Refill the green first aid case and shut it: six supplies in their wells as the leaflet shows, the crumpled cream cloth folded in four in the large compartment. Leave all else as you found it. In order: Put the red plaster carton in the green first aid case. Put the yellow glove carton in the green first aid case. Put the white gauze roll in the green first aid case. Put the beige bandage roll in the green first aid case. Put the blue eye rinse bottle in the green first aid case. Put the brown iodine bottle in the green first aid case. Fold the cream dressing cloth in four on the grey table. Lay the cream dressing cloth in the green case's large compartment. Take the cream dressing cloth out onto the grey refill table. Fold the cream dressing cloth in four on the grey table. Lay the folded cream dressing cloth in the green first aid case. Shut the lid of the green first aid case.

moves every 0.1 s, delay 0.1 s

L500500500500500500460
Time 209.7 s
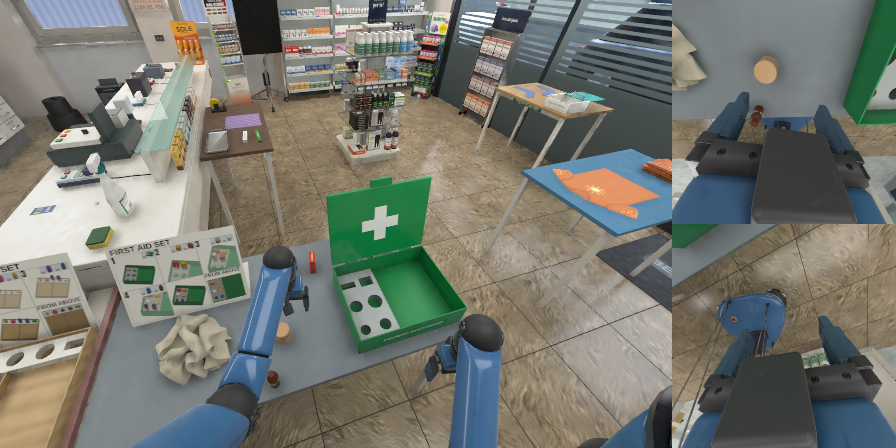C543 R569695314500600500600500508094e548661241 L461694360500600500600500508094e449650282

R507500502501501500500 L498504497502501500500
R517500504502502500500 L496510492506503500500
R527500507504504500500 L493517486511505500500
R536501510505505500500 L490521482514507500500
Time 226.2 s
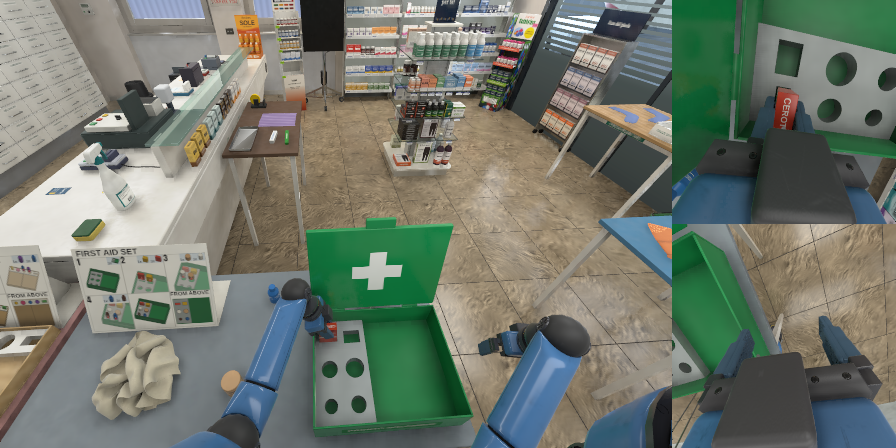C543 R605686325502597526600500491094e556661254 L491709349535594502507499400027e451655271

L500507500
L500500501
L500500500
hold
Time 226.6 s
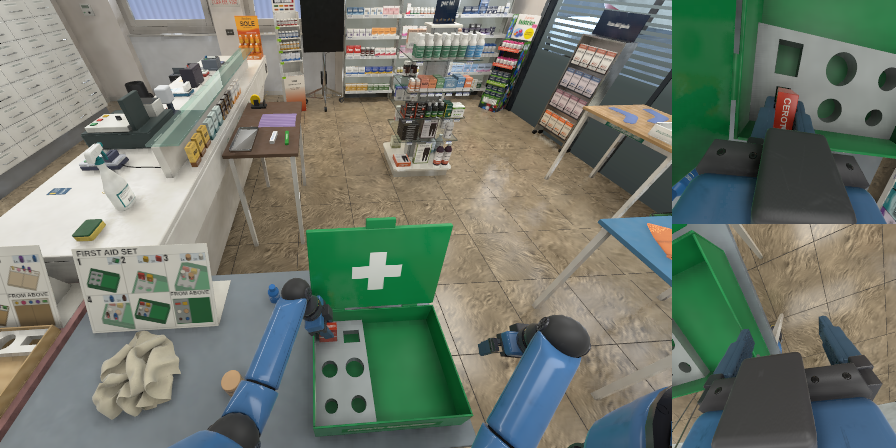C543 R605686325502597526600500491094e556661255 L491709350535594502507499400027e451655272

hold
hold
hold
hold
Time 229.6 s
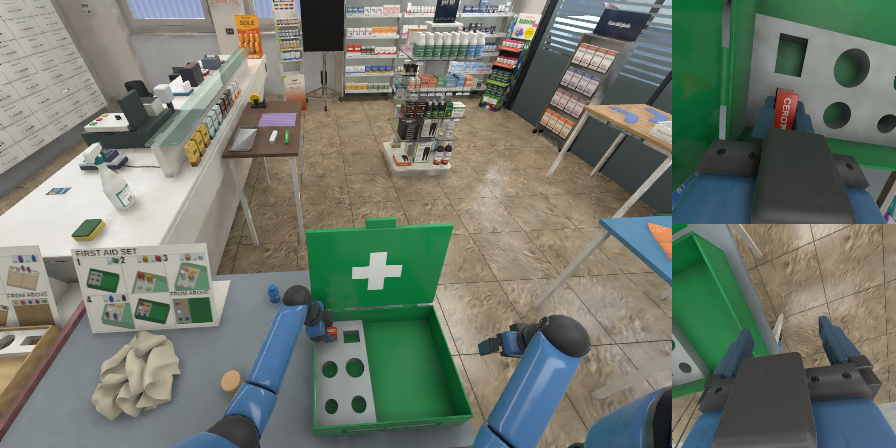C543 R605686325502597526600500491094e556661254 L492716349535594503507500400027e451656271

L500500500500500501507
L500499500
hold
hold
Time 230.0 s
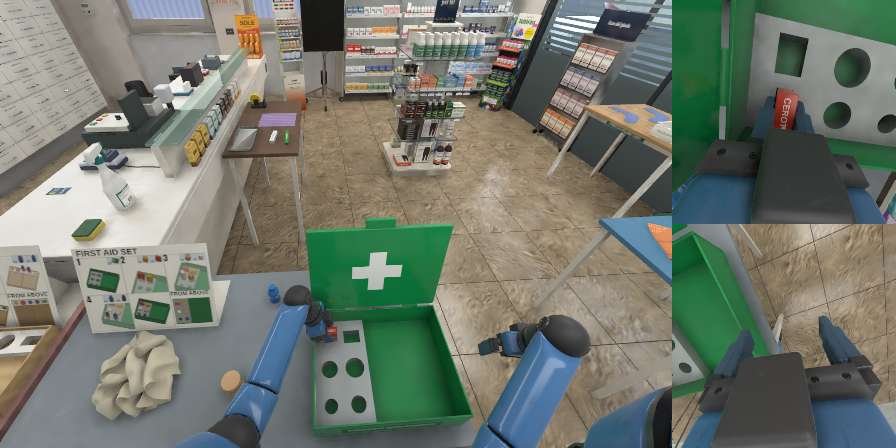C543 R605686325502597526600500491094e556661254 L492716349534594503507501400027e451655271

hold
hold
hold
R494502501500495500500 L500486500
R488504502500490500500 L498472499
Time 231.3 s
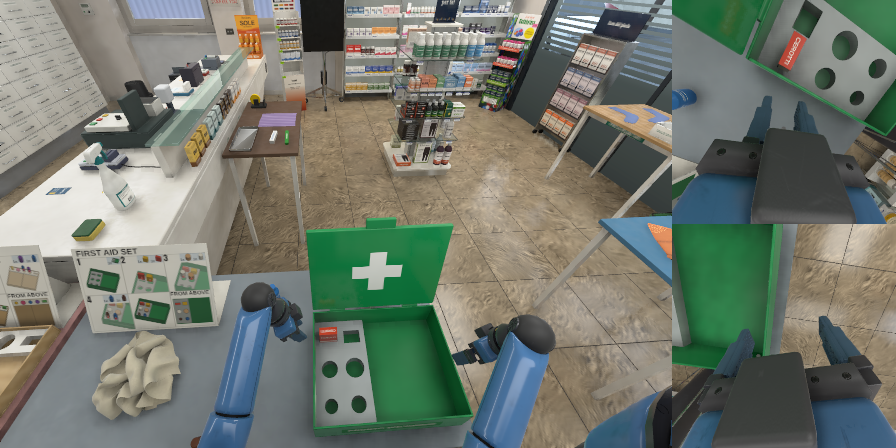C543 R587693327490597523591500541094e552662251 L468695341530594513541499409034e445660258

R485507502500487500500 L459497485498482501500
R489504501500491500500 L459496485499482501500
R494501500 L459496485499482501500
L459496485499483501500
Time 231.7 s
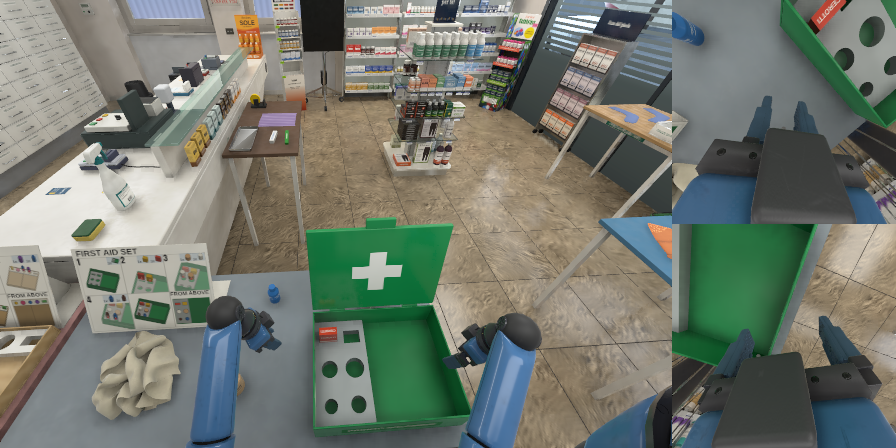C543 R581695328485597521582500557094e551662250 L450693335525595519564498423034e442661248

L459496484499483501500
R501500500 L459496484499482501500
L459496485499482501500
L459496485499482501500
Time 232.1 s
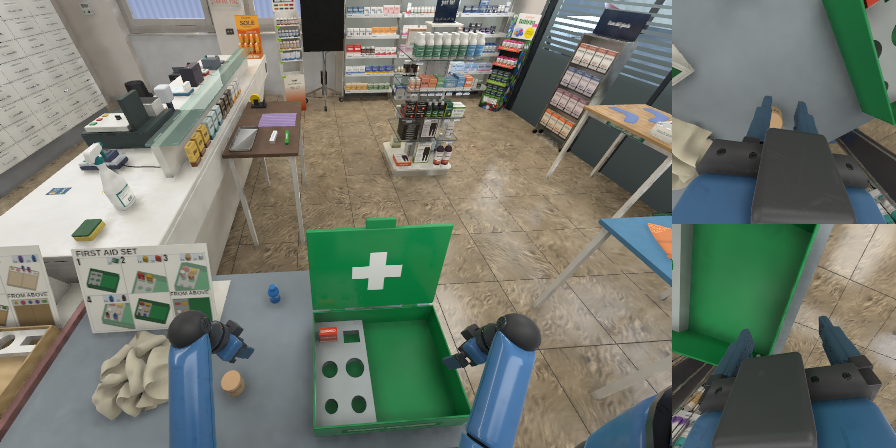C543 R581695328485597521582500557094e551662250 L432691328519595524582498443034e442662242

L459496485499482501500
L459496485499482501500
L458496484499482501500
L458496484499482502500
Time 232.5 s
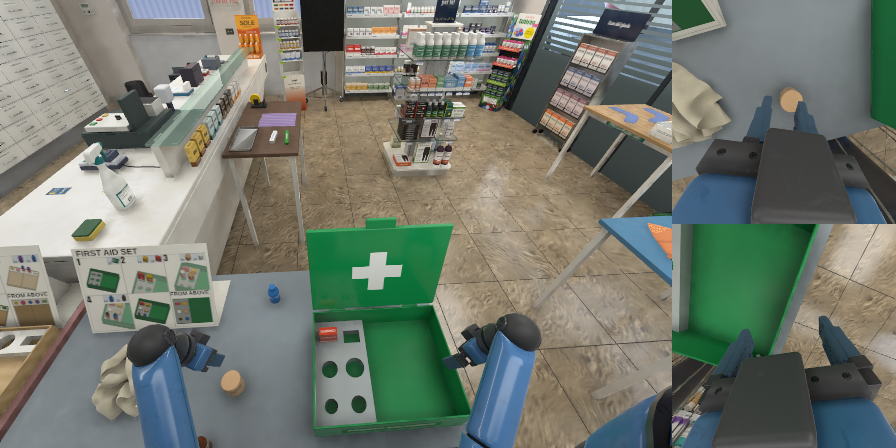C543 R581695328485597521582500557094e551662250 L414689321511596527595498468034e442662239

L458496485498482502500
L458496485498482501500
L459496484499482501500
L459496484499482501500
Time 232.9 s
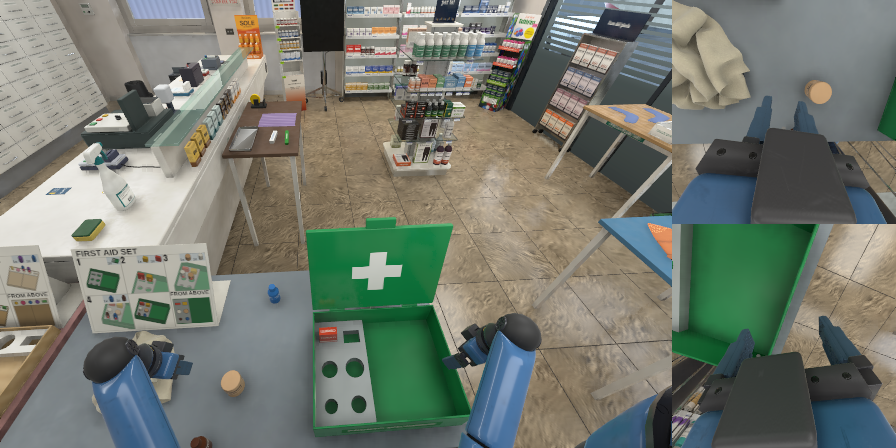C543 R581695328485597521582500557094e551662250 L396687314503596527600499495034e441662240

L459496485499483501500
L462496485499484501500
L470496488499487501500
L479498492499491501500
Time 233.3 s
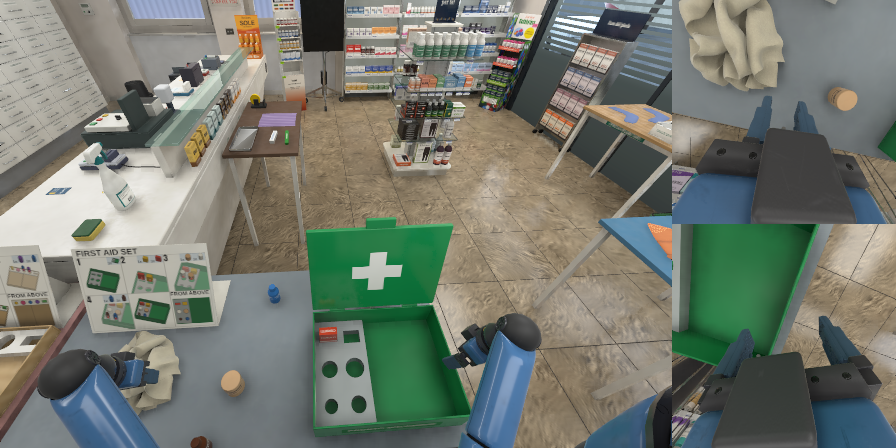C543 R581695328485597521582500557094e551662250 L379686307495596526598500520034e438661243

L489499496
hold
hold
hold
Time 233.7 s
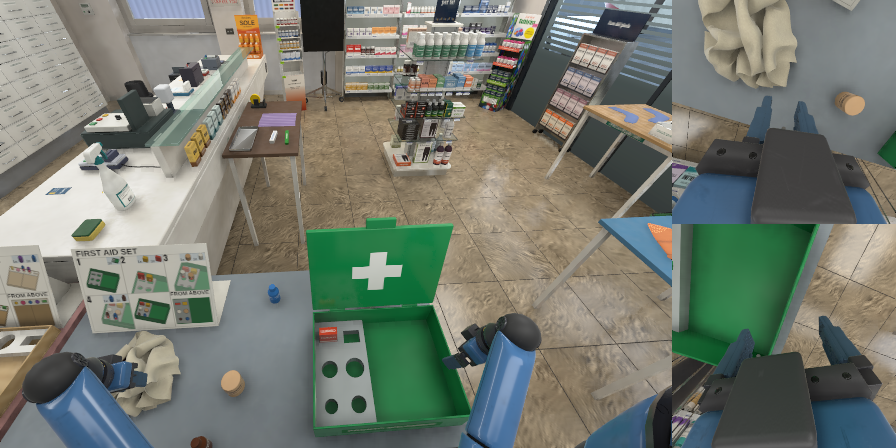C543 R581695328485597521582500557094e551662250 L375685305493597525597500525034e435661244

B500499500
B498496501
B496492502
B493488503
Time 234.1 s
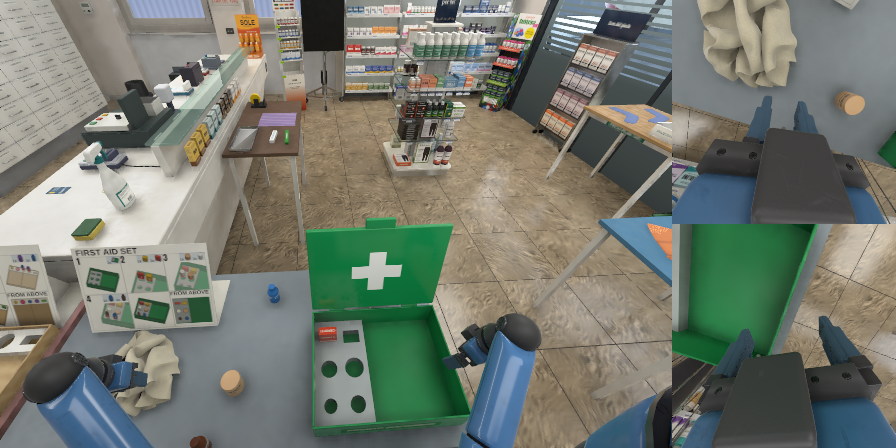C543 R582695328485597521582500557094e551662250 L376686305493597525597500525034e436661244

B491483503
B489479504
B487475505
B485472506
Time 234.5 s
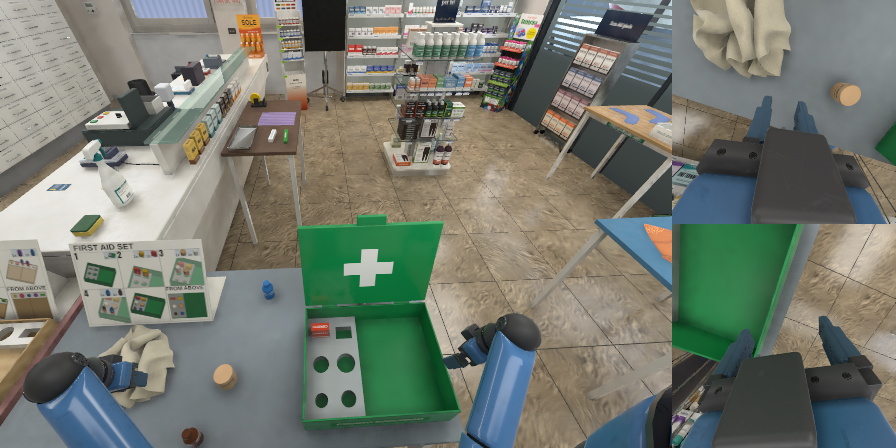C543 R581695328485597521582500557094e550662250 L375685305493597525597500525034e434661245

B484469506
B483466507
B481462508
B479460508
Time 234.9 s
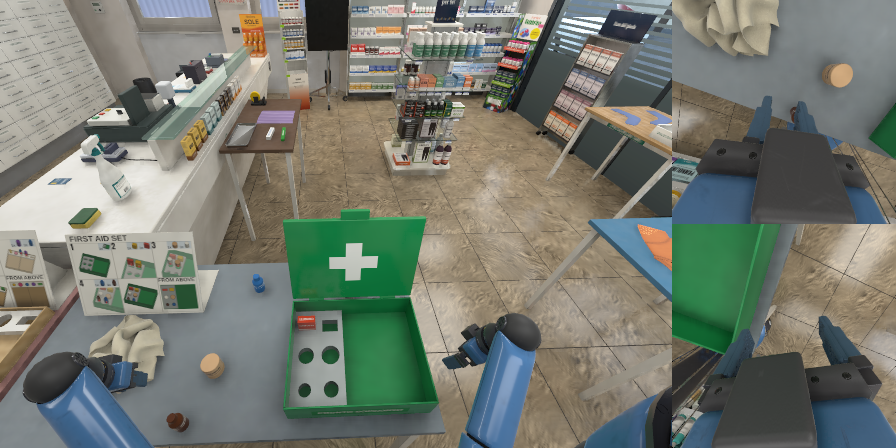C543 R582695328485597521582500557094e550662250 L375686305493597525597500525034e434661245

B478458509
B478456509
B477454509
B476453510
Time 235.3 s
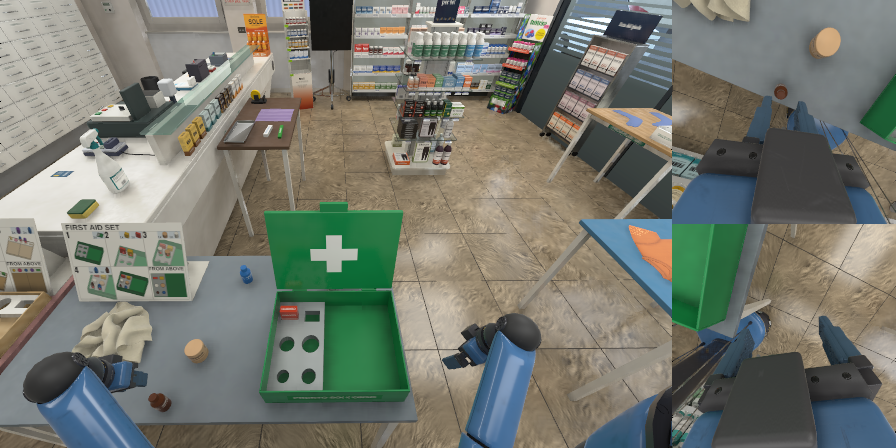C543 R581695328485597521582500557094e549662251 L375685305493597525597500525034e433661246

B475452510
B475452510
B475452510
B476452510
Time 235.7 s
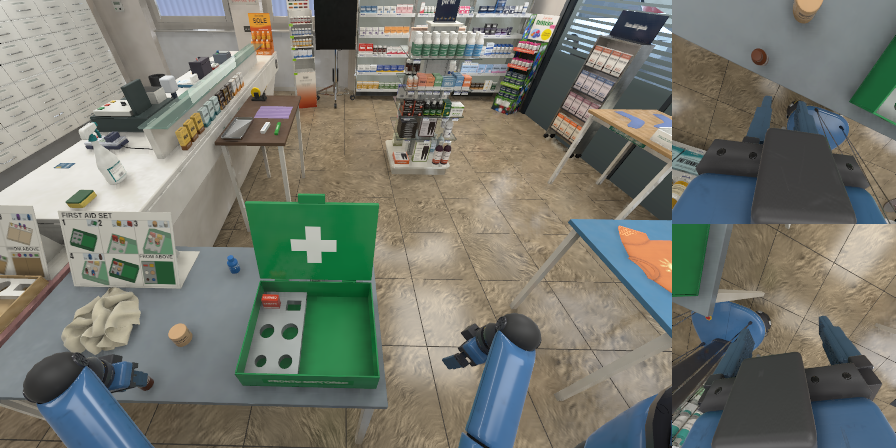C543 R581695328485597521582500557094e548662251 L375685305493597525597500525034e433661246

B476452509
B476454509
B477456509
B478457509
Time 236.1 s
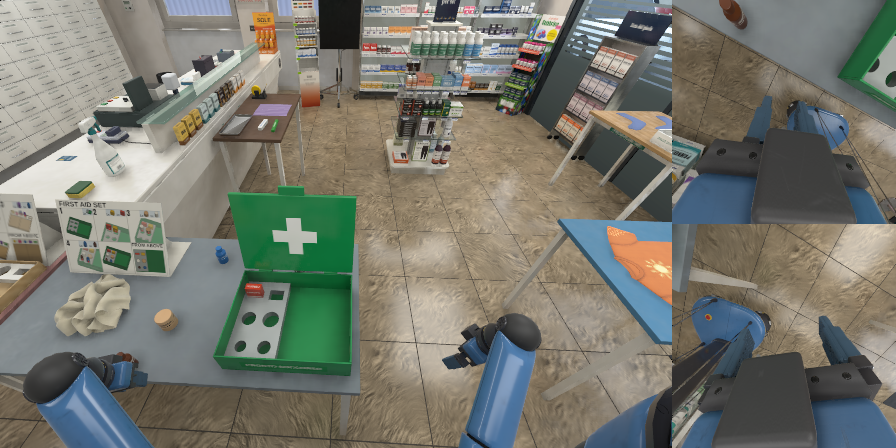C543 R581696328485597521582500557094e548662251 L375685305493597525597501525034e433661246

B479459509
B481462508
B482465507
R499500501 B483468507
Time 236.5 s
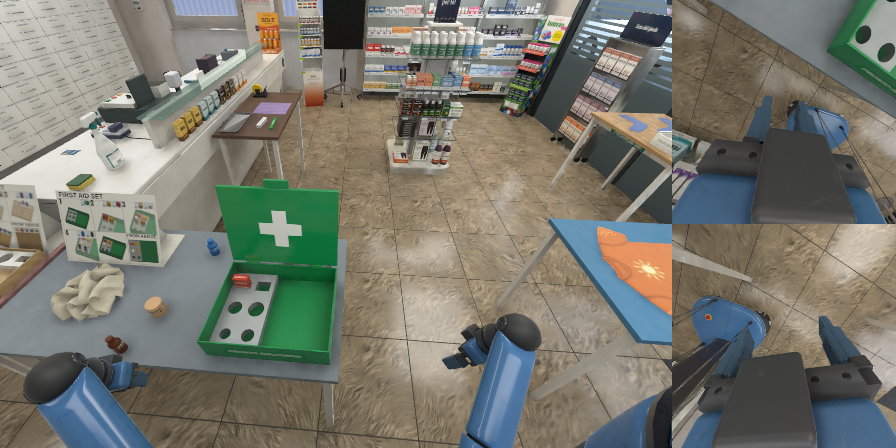C543 R581695328485597521582500557094e549662251 L375685305493597525597501525034e433661246

B485471506
B487475505
B489479504
B491483504
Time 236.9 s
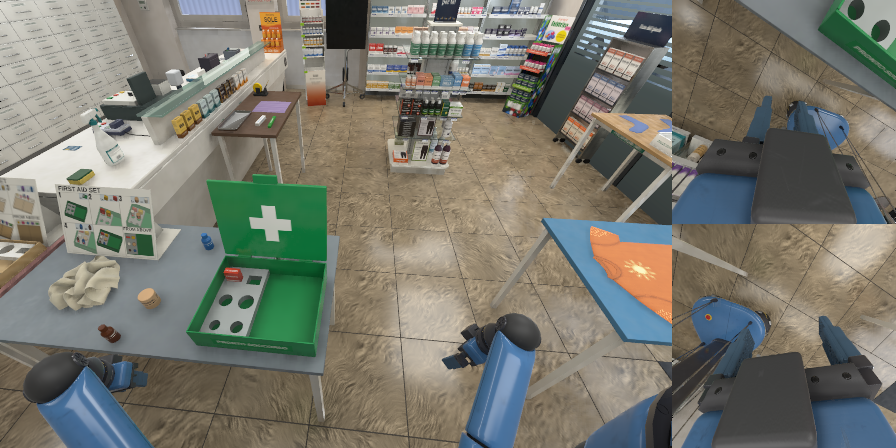C543 R581696328485597521582500557094e549662250 L375685305493597525597501525034e434661245

B493487503
B495491502
B498495501
B501497502
